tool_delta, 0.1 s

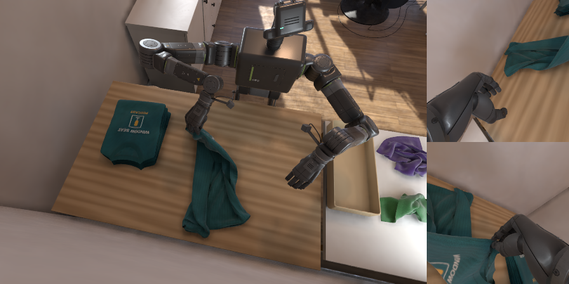R -79 867 434, -11 98 -14, -60 -18 -78, 0, tips 15 40 125, 22 52 126, 2 47 125, -13 47 122, -28 49 110. L 309 847 229, 0 100 0, 73 0 68, 40, tips 15 -19 125, 21 -74 125, 4 -74 125, -13 -75 121, -28 -76 110. Base. Camera 1070, -1 92 40, 100 1 0

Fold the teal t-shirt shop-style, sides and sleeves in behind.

R500500501t505537480i497475488m503490495r500500500l500500500 L500500501500500500501t501500500m500500500l500500500 B500500500
